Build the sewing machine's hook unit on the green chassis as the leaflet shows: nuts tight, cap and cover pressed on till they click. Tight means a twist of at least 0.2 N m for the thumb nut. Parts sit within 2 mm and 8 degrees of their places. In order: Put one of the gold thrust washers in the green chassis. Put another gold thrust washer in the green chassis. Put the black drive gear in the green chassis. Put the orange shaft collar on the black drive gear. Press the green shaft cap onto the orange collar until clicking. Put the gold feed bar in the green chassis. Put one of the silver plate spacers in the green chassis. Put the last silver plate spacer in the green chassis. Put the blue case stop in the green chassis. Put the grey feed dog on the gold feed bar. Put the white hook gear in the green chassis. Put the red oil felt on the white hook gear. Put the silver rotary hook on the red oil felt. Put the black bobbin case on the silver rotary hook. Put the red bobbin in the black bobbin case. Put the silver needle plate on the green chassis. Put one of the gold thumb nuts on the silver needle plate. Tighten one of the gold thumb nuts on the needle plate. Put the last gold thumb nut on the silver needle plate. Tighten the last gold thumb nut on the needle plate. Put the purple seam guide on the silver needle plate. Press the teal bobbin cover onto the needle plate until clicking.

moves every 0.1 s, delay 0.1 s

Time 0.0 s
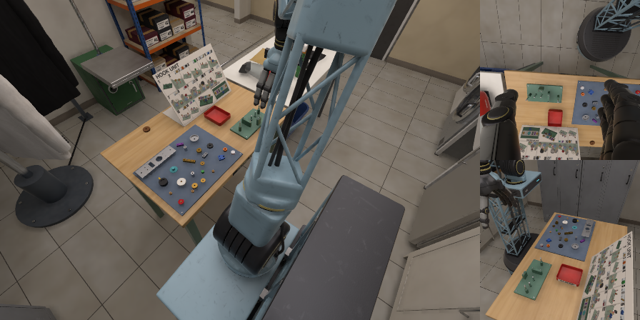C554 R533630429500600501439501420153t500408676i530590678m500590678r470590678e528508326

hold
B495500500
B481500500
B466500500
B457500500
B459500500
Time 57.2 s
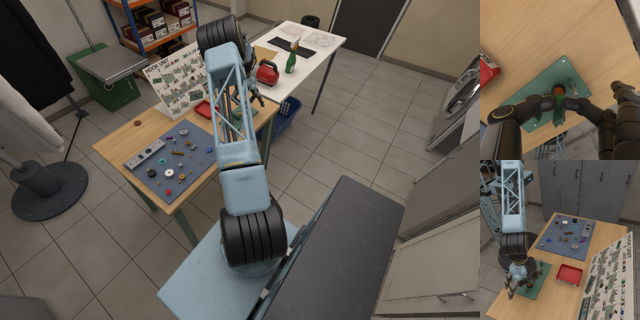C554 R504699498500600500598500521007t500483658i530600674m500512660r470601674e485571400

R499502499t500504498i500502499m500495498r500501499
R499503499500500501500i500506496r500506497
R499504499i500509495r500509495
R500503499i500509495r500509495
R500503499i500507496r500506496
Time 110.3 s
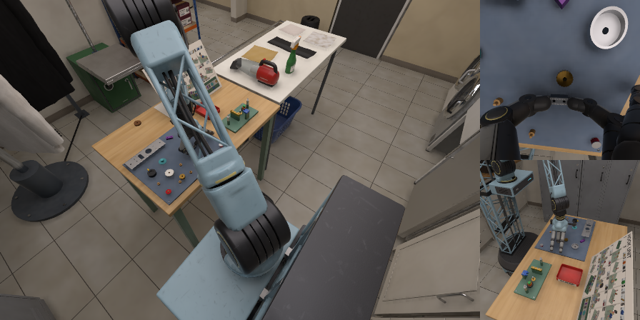C554 R437712426500600500552500585026t500473658i530623658m500522660r470623658e450544368

Rt500504499i500492506r500492506
Ri500492506r500492506
Ri500492505r500492505
Ri500493504r500492505
R500499500
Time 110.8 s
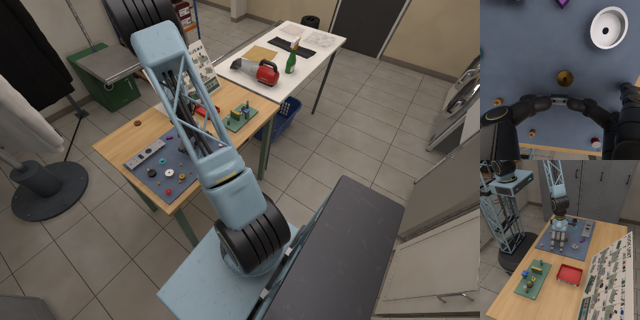C554 R437711426500600500552500585025t500474658i530610668m500522659r470611668e450543368

R500493500i500495503m500496499r500495503
R500485499
R500473500500501500500t500504498i500494504m500494498r500494503
R502463502500504500500i500493504r500493503
R510456510500512499500i500493503r500493503
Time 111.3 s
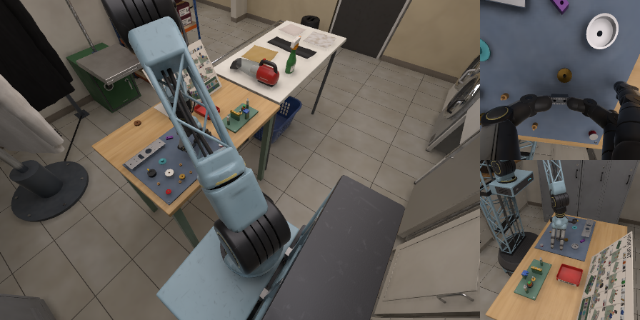C554 R437705426500600501553500585025t500474658i530603672m500522660r470603672e451539364

R519456519499521499500
R529465531499529500500i500497501r500497502
R537477540500535500500
R542488544500539500500
R543494544500541500500
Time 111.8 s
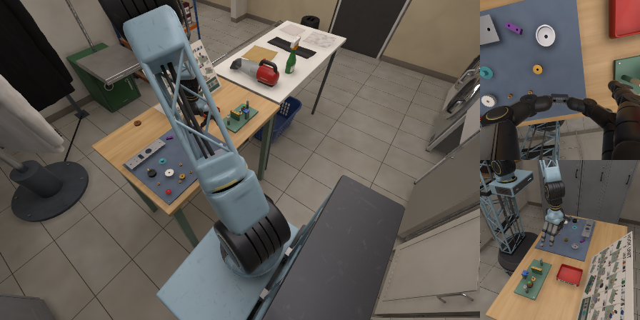C554 R449685439500600500583500555025t500474658i530596675m500522660r470596676e455533359

R544498544500542500500
R543500544500542499500
R543501544500541499500
R543501544501538500500
R543502543501534500500
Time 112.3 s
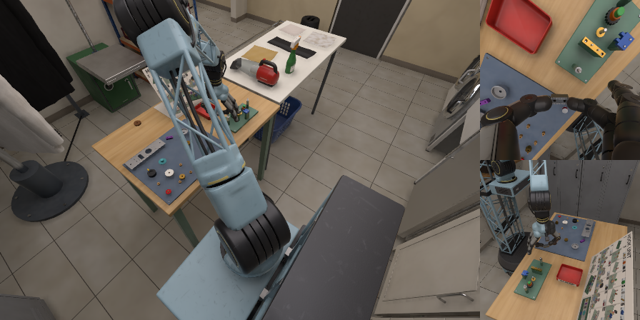C554 R472684462500600499598500481025t500474658i530596676m500522660r470595676e455545372

R540505540501529500500
R530513531501520500500
R519520519501511500500
R509521509501505499500
R503517502
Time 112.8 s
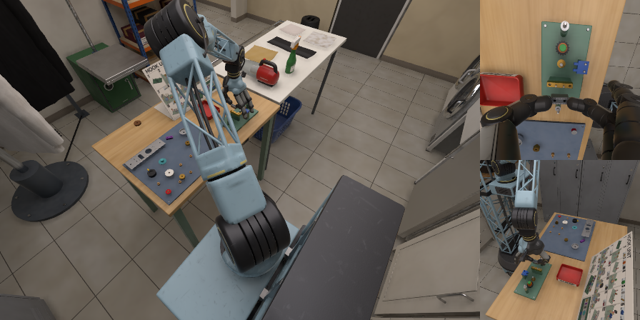C554 R490689480499600500579501439025t500474658i530596676m500522660r470595676e460560386

R499510500
hold
R500501499
R500500499
hold
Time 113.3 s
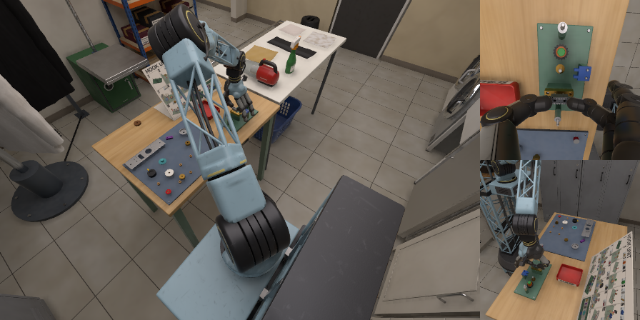C554 R491694481500600500579500438025t500474658i530596676m500522660r470595676e460563388

hold
R499501501499500499500
R499502501498500497500
R499503501
R499503501
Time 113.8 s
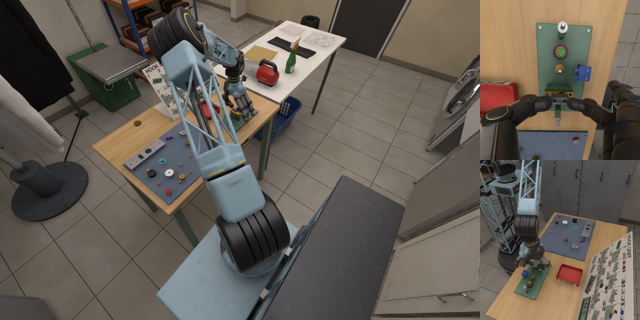C554 R490695481502600499579497438025t500474658i530596676m500522660r470595676e458564389

R501502500
R500502500
R500503499
R500503500
R500505500
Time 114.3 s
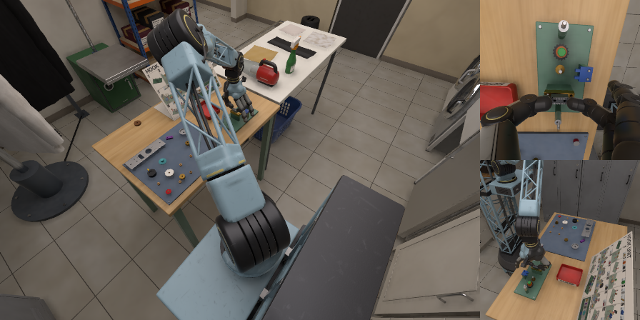C554 R491696481503600499579497438025t500475658i530596676m500522660r470595676e458565389

R500504500
hold
hold
hold
Rt500502500m500497499
Rt500501500m500499500
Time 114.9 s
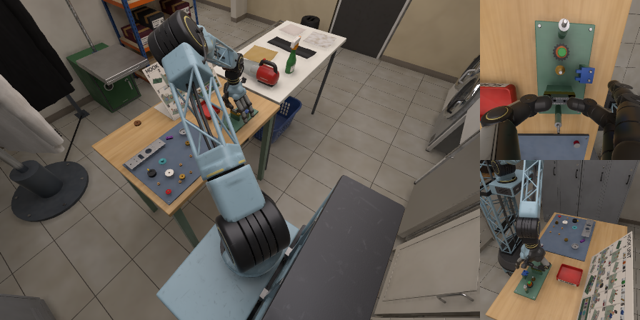C554 R490698481503600499579497438025t500475658i530596676m500522660r470595676e458566390

Rt500499500m500501500
hold
Rt500498500m500502500
Rt500498500i500511495m500503500r500511494
Ri500520489r500517491
Ri500520488r500517490
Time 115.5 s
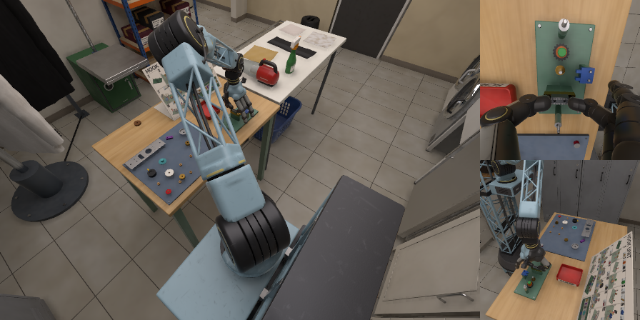C554 R490698481503600499579497438028t500473658i530598675m500524660r470597675e458566390

Ri500515489r500516489
Ri500510492r500513490
Ri500507494r500510492
hold
Ri500503498
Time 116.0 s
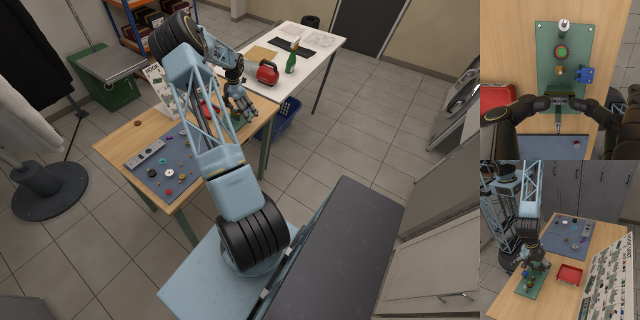C554 R490698481503600499579497438030t500472658i530622659m500525660r470622659e458566390

R500495500
R500485500r500501499
R496476494t500497500m500503500
R488472485t500493500m500507500
R477478473i500502498
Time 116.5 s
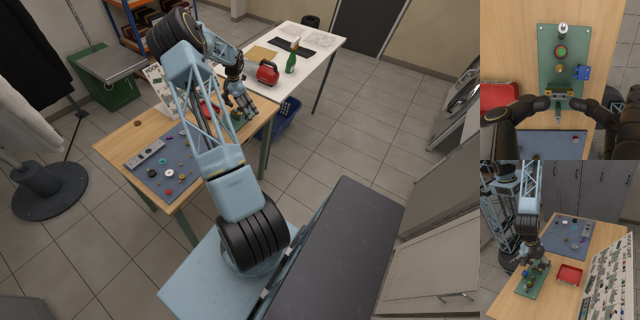C554 R490692480503600499579497438031t500472658i530623658m500526660r470624657e457563387

R467488460
R462495452
R460498450
R460499450i500503497
R460500450499499500500
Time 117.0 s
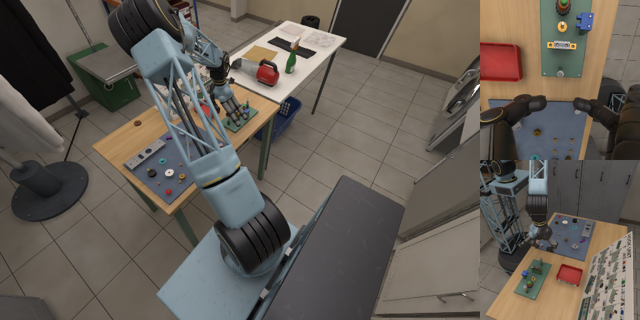C554 R473686460502600500578498438044t500465658i530623659m500532660r470625657e447548370

R460500449500499501500
R460500449
R460499450
R460500450
R461500450
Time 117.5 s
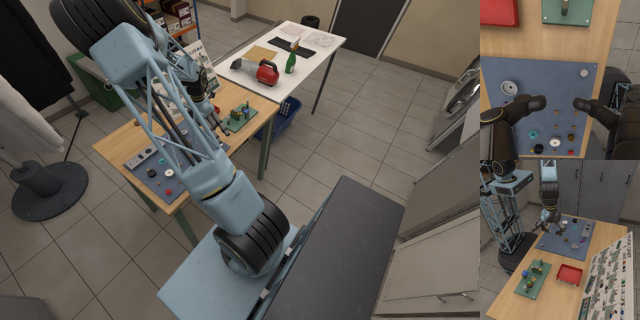C554 R451686433501600500579499439044t500465658i530622659m500532660r470625657e438537350

R461500450
R460501451500499501500
R460502450
R461507451
R462514453
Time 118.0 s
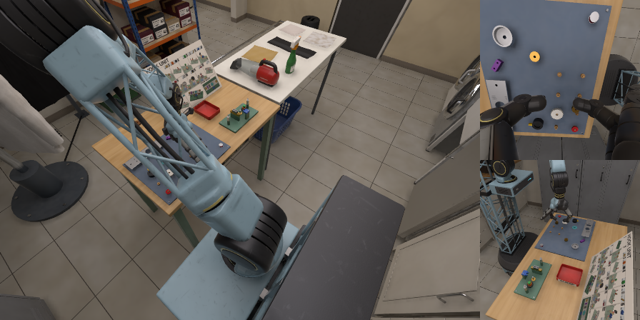C554 R430686406500600501579500439044t500465658i530622659m500532660r470625657e432530329

R467523459
R476530469
R485531481
R493527491
R498518497
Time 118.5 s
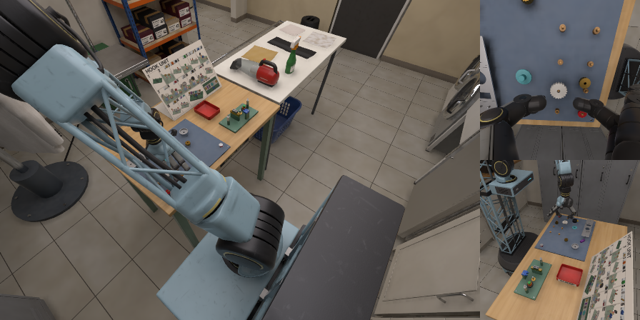C554 R415699387501600501579500439044t500465658i530622659m500532660r470625657e423535322

R500508500500500501500
R500502500
hold
hold
hold
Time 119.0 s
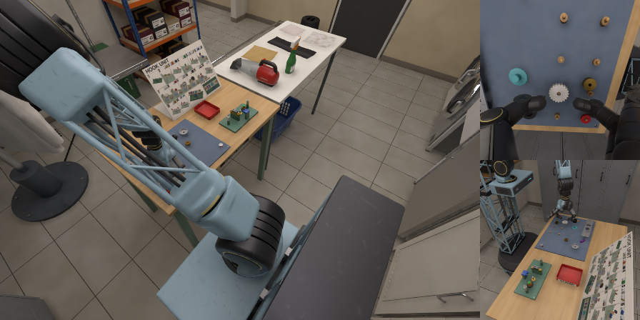C554 R414704386500600500579500439044t500465658i530622659m500532660r470625657e422537325

R500504501
R499509502
R499512502
R500511501
R500509500
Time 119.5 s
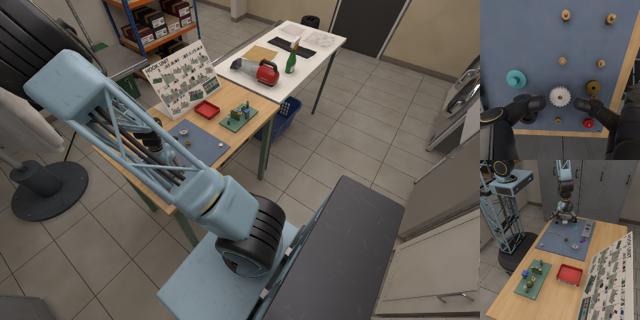C554 R414708387500600500579500439044t500465658i530622659m500532660r470625657e420539327

R500506500
hold
hold
Rt500503500i500502498m500498499
Rt500507500m500495499
Rm500495500
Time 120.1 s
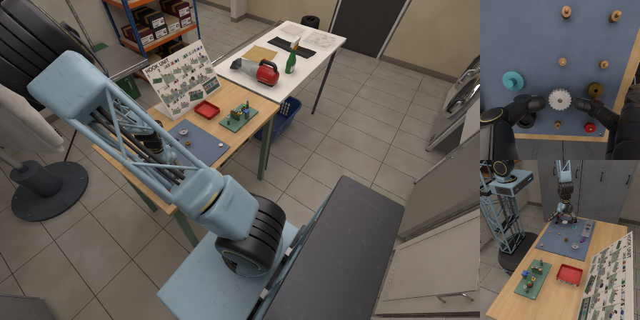C554 R414710387500600500579500439043t500466658i530622659m500532660r470625657e420541329

Ri500503497m500495500
Rt500503500m500495500
Rm500495500
Rt500499499m500498499
Rt500501499i500501499m500496498r500495504
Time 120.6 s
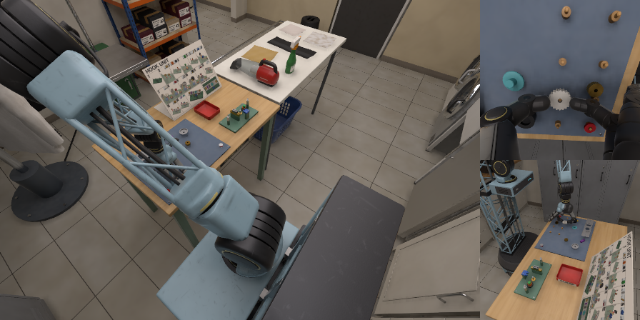C554 R414710387500600500579500439032t500471658i530621660m500526661r470625657e420541329

Ri500497503m500496498r500493506
Rt500503499i500494505m500495499r500493506
Ri500494505r500492506
Ri500495504m500495498r500492506
Rt500504499i500496503r500492505
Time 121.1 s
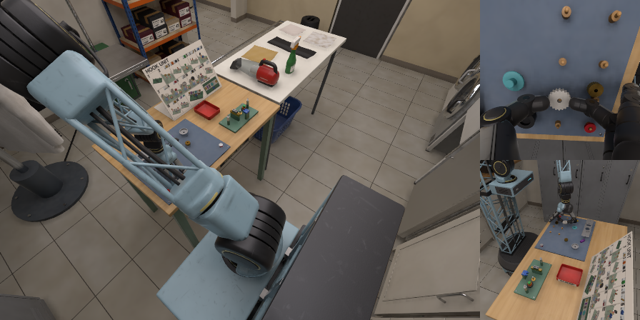C554 R414710387500600500579500439032t500470658i530615666m500525660r470615665e420541329

R500499500r500492505
R500492500i500498501r500492505
R500482500r500492505
R501469501
R504460505500502500500i500496502r500496502
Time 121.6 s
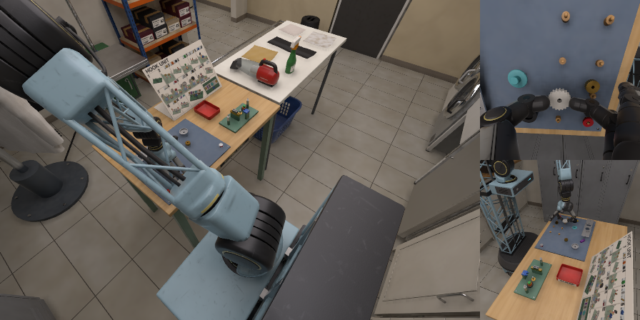C554 R414704387500600500579500439032t500471658i530610668m500526660r470603672e421538326

R513457517500504500500i500495503
R524461530500506500500i500494503
R533471541500508500500i500495503
R538482547499509499500i500495503
R540492550499509499500
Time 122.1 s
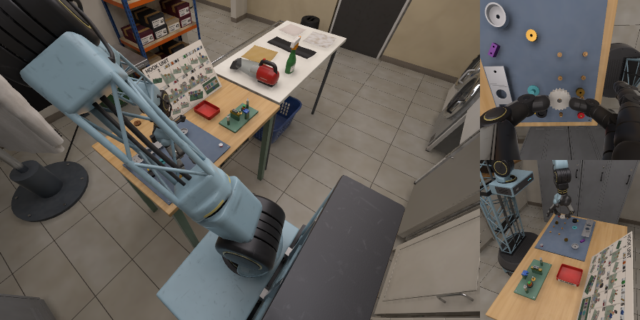C554 R425685401499600501573501431032t500471658i530604672m500526660r470600674e430529323

R540498551500510500500
R541500551500511500500
R541499550501512500500
R540500550501512500500
R540500550500512500500
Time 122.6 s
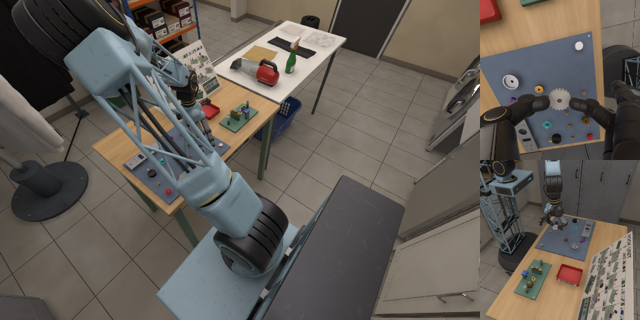C554 R447684427500600500558500418032t500471658i530601674m500526660r470600674e434535342

R541500550500512500500
R541500550501511500500
R541500550501511500500
R540500550501511500500
R540501550501511500500
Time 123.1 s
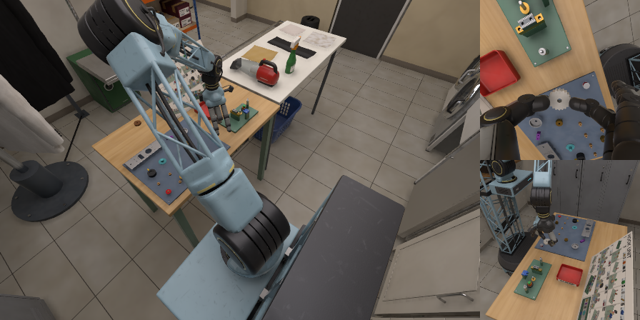C554 R469684454500600499539500408032t500471658i530601674m500526660r470600674e439547363

R540501550501510500500
R541500550501509500500
R540502550501509501500
R538508547501507501500
R534516541501505500500
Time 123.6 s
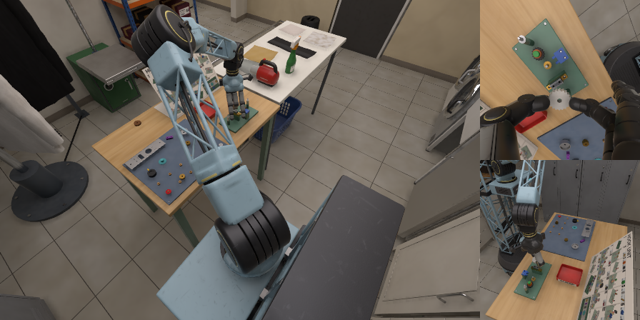C554 R490685481499600499522499402032t500471658i530601674m500526660r470600674e451562384

R520527525501503500500
R506534508
R499529500
R499520499
R500510500
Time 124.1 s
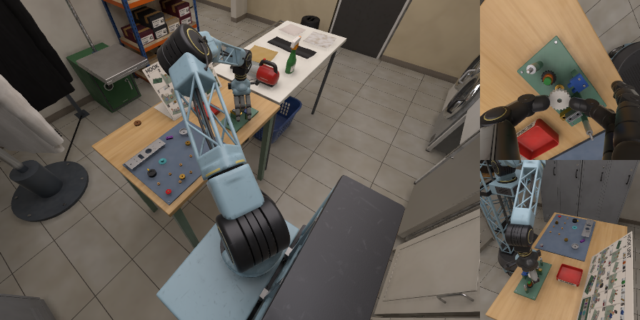C554 R498698490499600499518500402032t500471658i530601674m500526660r470600674e459576395

R499504499
hold
hold
R500500500
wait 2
R500502499501500500500
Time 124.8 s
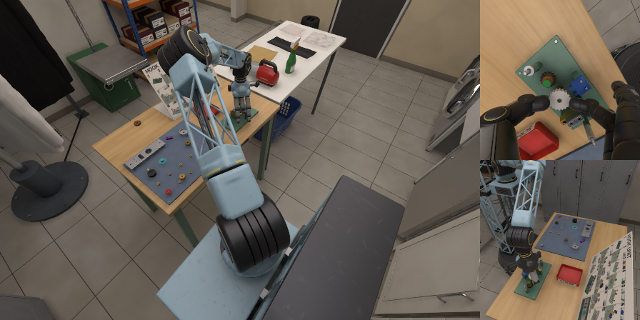C554 R498700490499600500518500402032t500471658i530601674m500526660r470600674e459577396

R500504499502500500500
R500504499
R500503500
R500503500
R500503500
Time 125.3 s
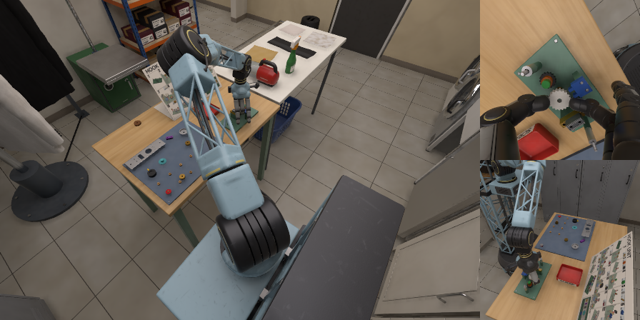C554 R497702490499600502518502402032t500471658i530601674m500526660r470600674e458577395

R501503500
R501503500
R500505500
R500508500
R500510500
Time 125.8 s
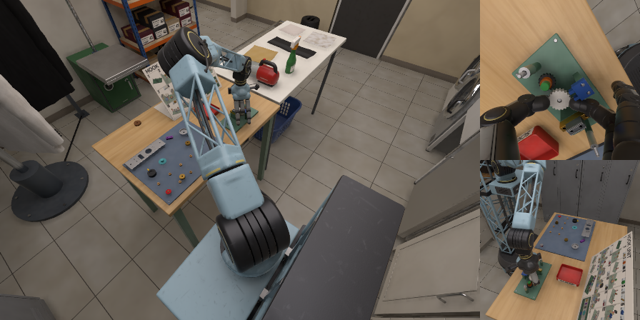C554 R498704490499600502518502402032t500471658i530601674m500526660r470600674e459578396

R500509500
R500506500
R500503500
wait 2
Rt500502499m500497499
Rt500500499m500499500
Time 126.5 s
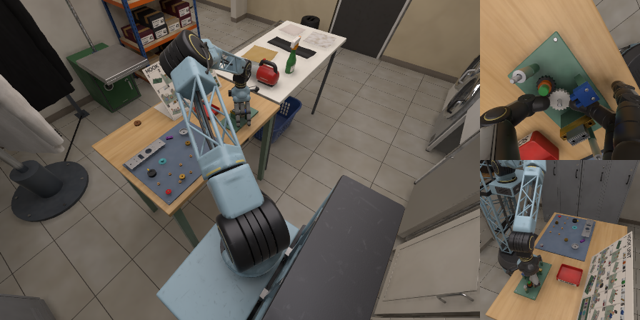C554 R498708490499600502518502402032t500471658i530601674m500526660r470600674e459580397

Rt500499500m500501500
hold
Rt500498500m500502500
Rt500498500m500502500
Rt500497500m500503500
hold
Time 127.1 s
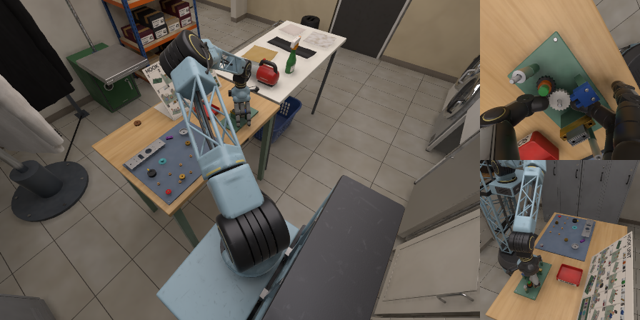C554 R498708490499600502518502402037t500469658i530601674m500529660r470600674e459580397

Ri500506497m500502500r500506497
R500500499i500514491r500515491
Ri500515490r500516490
Ri500513491r500515489
Ri500511491r500511492
Rr500507494
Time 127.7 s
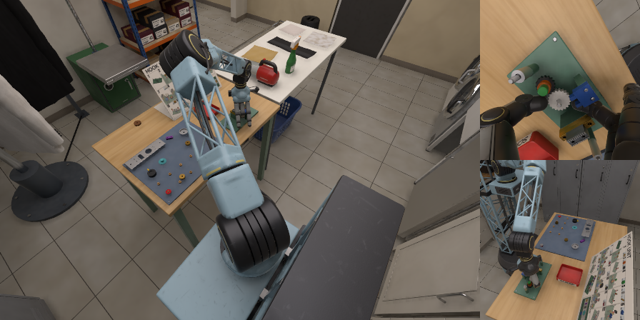C554 R498708490499600502518502402040t500467658i530618663m500530660r470618662e459580397

R500500500i500505496r500504496
R500494500
R500483500r500502499
R500468500
R500455500
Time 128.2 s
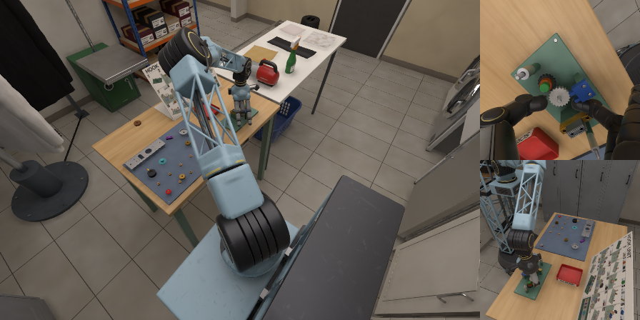C554 R498703490499600502518502402040t500467658i530624657m500530660r470625657e459578396

R493456489500498500500t500504500m500496500e490472482
R480467469500495500500t500506500m500495500e480465471
R469481452499492499500m500495500
R464491444499489499500t500501499m500498499r500499501
R463498443499487500500t500502499i500496503m500496498r500495504
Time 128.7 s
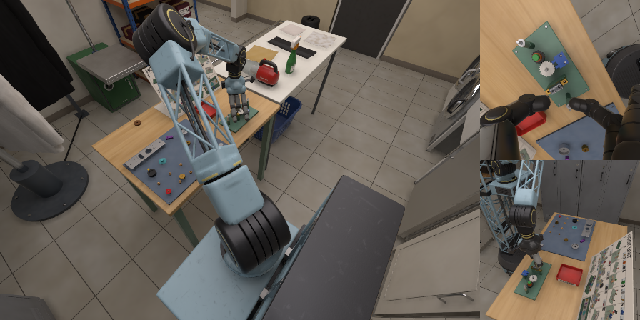C554 R489686476500600502527502404030t500472658i530624657m500525660r470625657e452561384

R463500442499486500500t500501500i500500499m500499500r500500499
R464500441499485499500t500499500i500501499m500498500r500501499
R463500441499485499500t500502499i500497503m500496499r500497502
R463500442498484500500t500501500i500502499m500501500r500502499
R464500442498483500500m500502501
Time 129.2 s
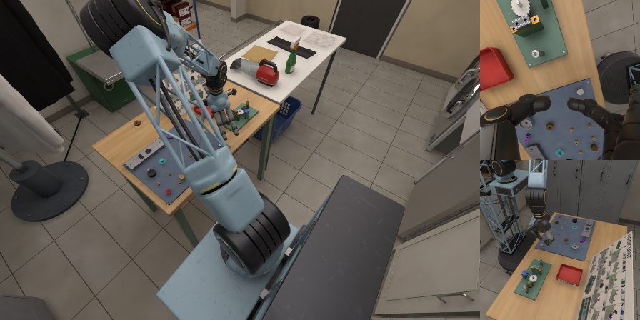C554 R469686445499600503551503414026t500473657i530622659m500522659r470622659e443543362

R464500442499482499500
R463500442499482499500i500501499
R464500442499482499500
R465500443499483500500
R464500443499483500500
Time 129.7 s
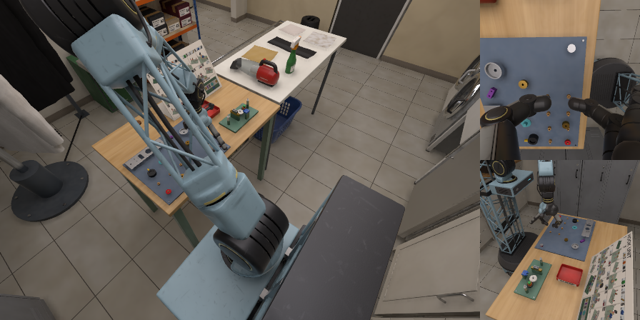C554 R450686414500600502577501436028t500473658i530625657m500524660r470624657e441530341

R464499443499483500500
R464500443499484500500
R464502443499485500500
R465507443499486499500
R465513445499487499500
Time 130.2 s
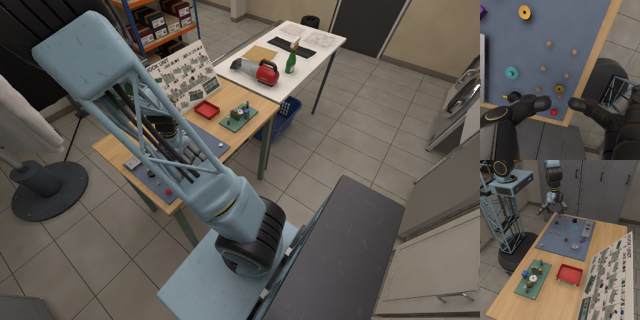C554 R430687383499600501592501461028t500473658i530625657m500524660r470624657e440521321

R470521452499489500500
R477530463499491501500
R486532476499494501500
R493529489499496500500
R498519497
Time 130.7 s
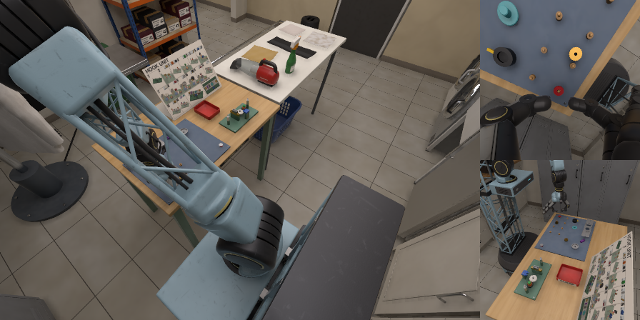C554 R417700363500600501597500477028t500473658i530625657m500524660r470624658e432525315

R500509500500499501500
R500502500
hold
hold
hold
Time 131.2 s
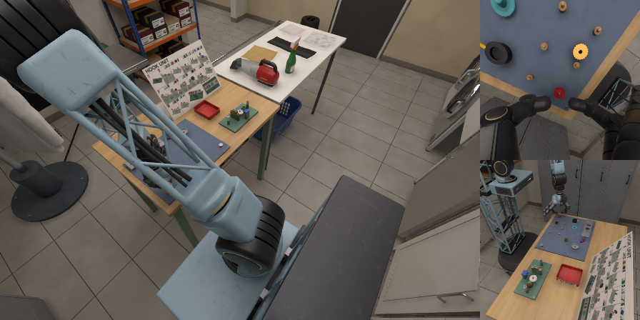C554 R417704363500600501598500479028t500473658i530625657m500524660r470624658e430528320

hold
R501506500
R501512499
R500514499
R499512500
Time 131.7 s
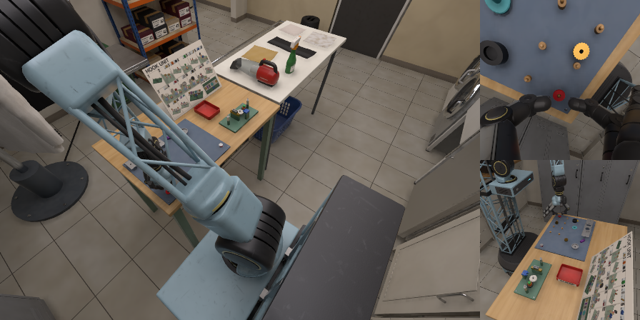C554 R417707362500600500598500479028t500473658i530625657m500524660r470624657e429530322

R500509500
R501507500
hold
R500501500
hold
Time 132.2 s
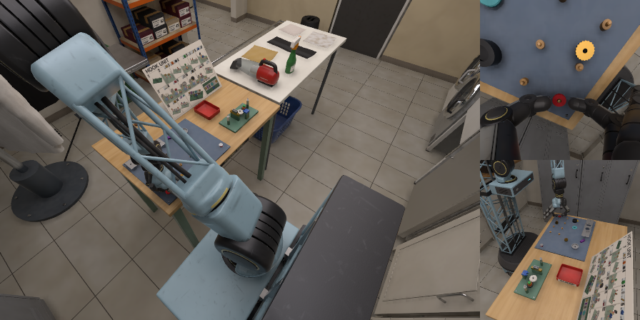C554 R417711362500600501598500479028t500473658i530625657m500524660r470624658e427533326

Rt500502500m500498500
Rt500505500m500495500
Rm500495500
Rt500504500m500495500
Rt500503500m500495500
Rt500503500m500495500
Rt500499500m500499500
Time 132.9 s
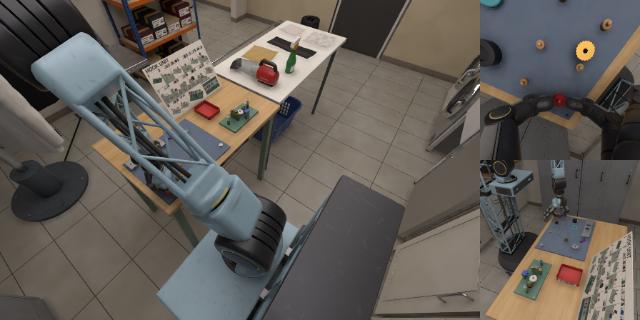C554 R417711362500600501598500479017t500478658i530625657m500518660r470624658e427533326

Rt500500499i500498502m500497498r500499501
Rt500501498i500494505m500496497r500495504
Rt500503499i500493506m500495498r500493506
Rt500503499i500493506m500496499r500493505
Ri500492506r500493505
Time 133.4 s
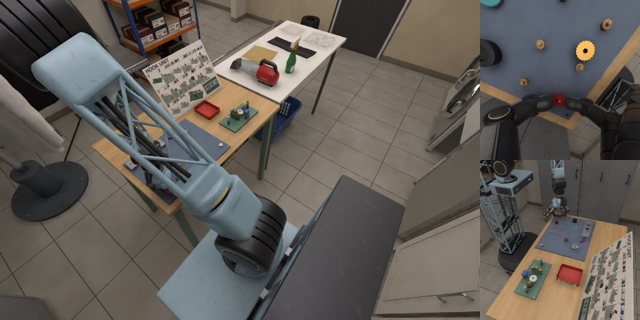C554 R417711362500600501598500479016t500478658i530620661m500517660r470620661e427533326

Ri500495504r500494505
R500498500m500496498r500492505
R500490500i500498502r500495503
R501480500i500499500r500501499
R501468501500501500500
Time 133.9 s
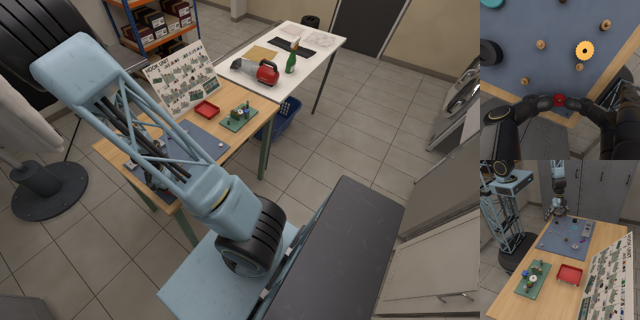C554 R417710362500600500598500479016t500478658i530614666m500517660r470607671e428531325

R503459506500503500500
R511455519500506500500
R521458533500508499500
R529470546500511499500
R533483553500513499500
